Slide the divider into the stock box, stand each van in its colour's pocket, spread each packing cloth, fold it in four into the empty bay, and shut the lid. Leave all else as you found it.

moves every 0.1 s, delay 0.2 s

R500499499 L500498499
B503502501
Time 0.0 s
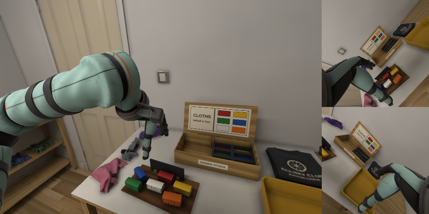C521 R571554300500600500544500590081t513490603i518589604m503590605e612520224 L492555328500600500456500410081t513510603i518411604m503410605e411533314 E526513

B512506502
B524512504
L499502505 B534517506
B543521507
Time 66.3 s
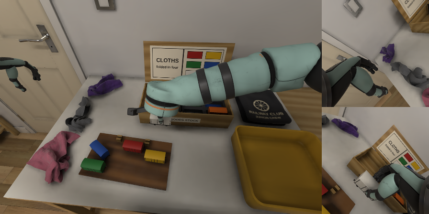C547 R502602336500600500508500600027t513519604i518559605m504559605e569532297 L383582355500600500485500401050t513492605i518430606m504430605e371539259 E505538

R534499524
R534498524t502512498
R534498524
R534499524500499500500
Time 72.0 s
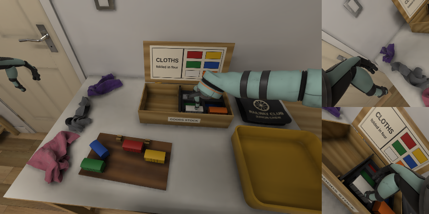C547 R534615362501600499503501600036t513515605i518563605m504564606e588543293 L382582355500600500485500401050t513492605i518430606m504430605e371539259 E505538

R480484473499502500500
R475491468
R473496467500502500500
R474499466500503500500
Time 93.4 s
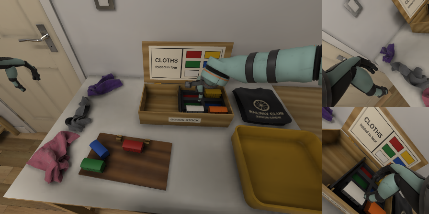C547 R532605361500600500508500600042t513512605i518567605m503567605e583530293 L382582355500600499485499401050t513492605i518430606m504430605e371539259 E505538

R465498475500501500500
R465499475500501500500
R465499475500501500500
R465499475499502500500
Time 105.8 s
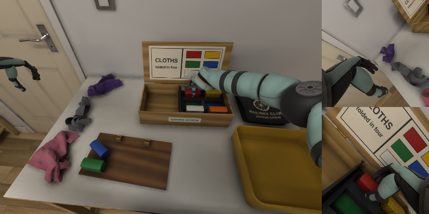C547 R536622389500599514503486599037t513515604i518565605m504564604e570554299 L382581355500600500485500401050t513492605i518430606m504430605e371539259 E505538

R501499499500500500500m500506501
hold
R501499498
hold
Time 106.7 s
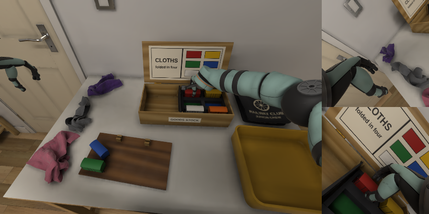C547 R536621389500599514503486599039t513515604i518565605m504569605e570553299 L382581355500600500485500401050t513492605i518430606m504430605e371539259 E505538

R500482496m500496500
R501483495i500501500
R501485495t500499500
R501489496
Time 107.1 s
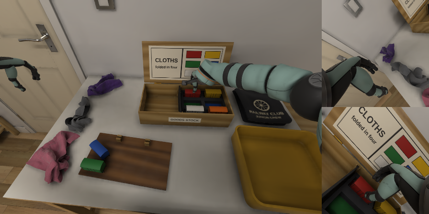C547 R536614388500599514503486599039t513514604i518565605m503567606e572549299 L382581355500600500485500401050t513492605i518430606m504430605e371538259 E505538

R500493498
hold
R501497498
hold
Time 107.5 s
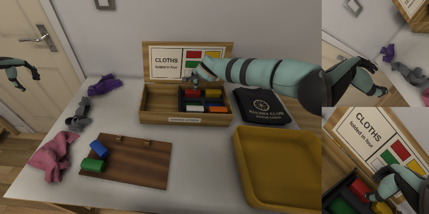C547 R536610387500599514503486599039t512513604i518566605m503566606e573545298 L382581355500600500485500401050t513492605i518430606m504430605e371539259 E505538

hold
R498495493499501500500t500498500i500502500m500502500
R494490487498503500500
R489485479498505500500
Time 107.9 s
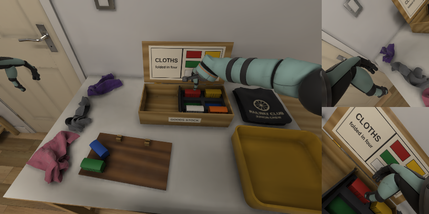C547 R536610387500599513503487599040t512513604i518566605m503566606e574545298 L382581355500600500485500401050t513492605i518430606m504430605e371538259 E505538

R484482472497507500500
R479486468496508500500
R476491467496508500500
R474495467497508500500
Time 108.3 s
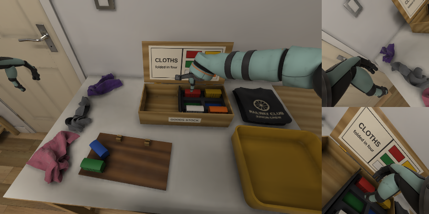C547 R528604375501600509513491599043t512512604i518567605m503567606e573535297 L382581355500600500485500401050t513492605i518430606m504430605e371538259 E505538

R473498467497508501500
R473499466497507501500
R473499466497507500500
R473498467497508500500e479497501
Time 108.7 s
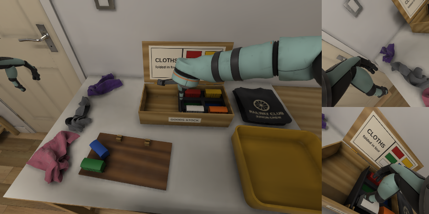C547 R518603363501600506524494597043t512512604i518567605m503567606e569530297 L382581355500600499485499401050t513492605i518430606m504430605e371539259 E505538

R473498468497508501500
R476499471498507501500
R480499474498505500500
R486498482498504500500
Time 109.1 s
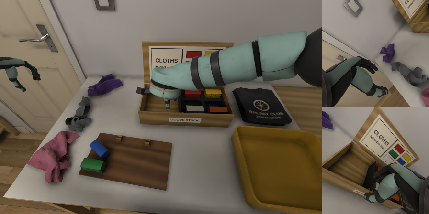C547 R505603349500600502535498594043t512512604i518567605m503567606e560527297 L383582355500600500485500401050t513492605i518430606m504430605e371539259 E505538

R493498489
R497498494500501500500
hold
R501499499
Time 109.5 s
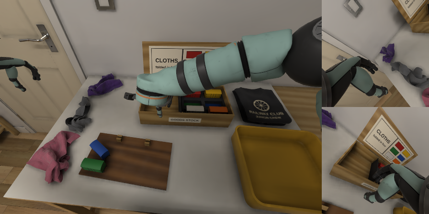C547 R500603342500600500540500592043t512512604i518567605m503567606e554526297 L383582355500600500485500401050t513492605i518430606m504430605e371539259 E505538

hold
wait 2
R501498500
hold
hold
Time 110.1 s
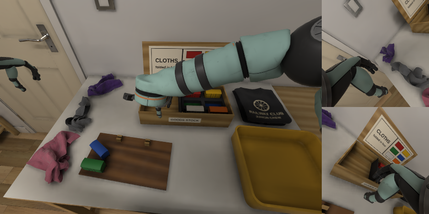C547 R500603342500600500540500592043t512512604i518567605m503567606e553526296 L383582355500600500485500401050t513492605i518430606m504430605e371539259 E505538

R501499499
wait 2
B500504500
B500514500
B500528500
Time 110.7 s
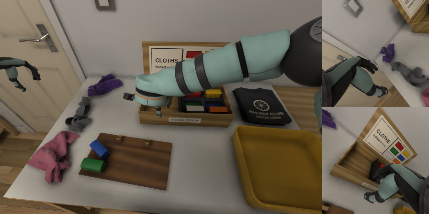C547 R499603342500600500540500592043t512512604i518567605m503567606e553526296 L383582355500600500485500401050t513492605i518430606m504430605e371539259 E505538

R496498499500500500500 B500541500
B500550500
R495499500 B500554500
B500553500
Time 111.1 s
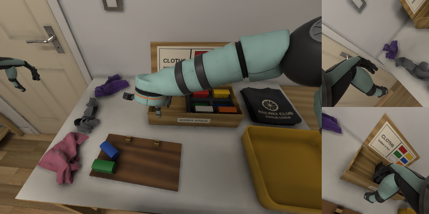C547 R498603342499600500540500592043t512512604i518567605m503567606e554526296 L382581355499600500485500401050t513492605i518430606m504430605e372539259 E505538

B500547500
B500536500
B500522501
B500509501
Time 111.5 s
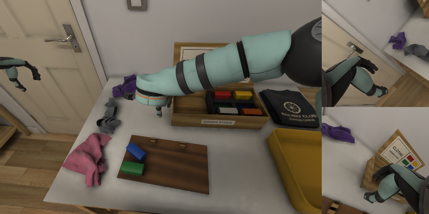C547 R501603342500600500540500592043t512512604i518567605m503567606e558526296 L383582355501600499485500401050t513492605i518430606m504430605e375539259 E505538

hold
hold
hold
hold
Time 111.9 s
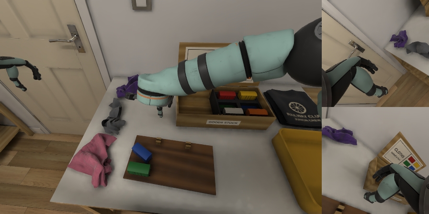C547 R500603342500600500540500592043t512512604i518567605m503567606e554526297 L383581355500600500485500401050t513492605i518430606m504430605e370539259 E505538

hold
hold
hold
R502498498
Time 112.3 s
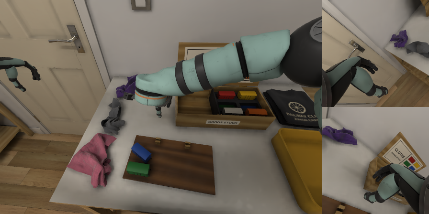C547 R500603342500600500540500592043t512512604i518567605m503567606e554526296 L383582355500600500485500401050t513492605i518430606m504430605e371539259 E505538

R498499493500501500500
R492501488500503500500
R486502480500505500500
R482503474500507500500
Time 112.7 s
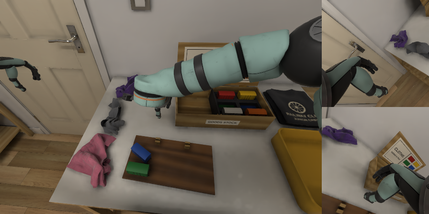C547 R498604340500600500542500591043t512512604i518567605m503567606e551526296 L382581355500600500485500401050t513492605i518430606m504430605e371539259 E505538

R481503471500508500500
R480503469500508500500
R479505468500509500500
R480508469500508500500
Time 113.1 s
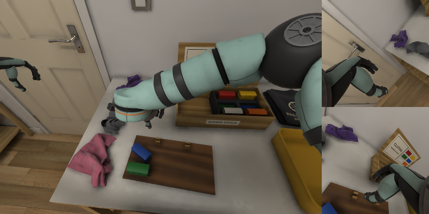C547 R490605329500600500551500586043t512512604i518567605m503567606e544526295 L383582355500600500485500401050t513492605i518430606m504430605e371539259 E505538

R482513473500507500500
R486518479499506500500
R491523486499504500500
R496525492500502501500
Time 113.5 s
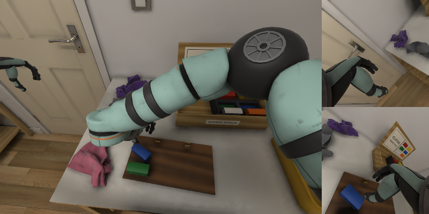C547 R481611317500600500561500579043t512512604i518567605m503567606e533528293 L383582355500600500485500401050t513492605i518430606m504430605e371539259 E505538

R499523496
R501521498e497521502
R501518499
R501515499
